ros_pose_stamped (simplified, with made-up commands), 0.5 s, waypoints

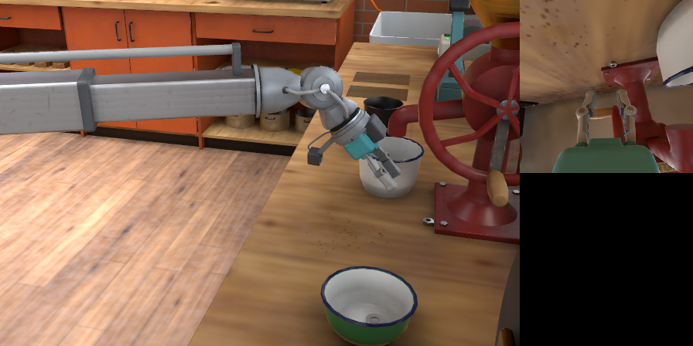R 485 966 94, 44 49 -75, -65 75 12, 30. Camera 1121 357 520, -78 44 -44, 49 87 -1
pose: {position: {x: 0.4847, y: 0.9657, z: 0.0939}, orientation: {x: -0.306, y: 0.885, z: 0.173, w: 0.306}}
gripper: {position: 0.0301}

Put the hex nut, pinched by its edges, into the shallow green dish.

pose: {position: {x: 0.4763, y: 0.9823, z: 0.0947}, orientation: {x: -0.394, y: 0.850, z: 0.145, w: 0.316}}
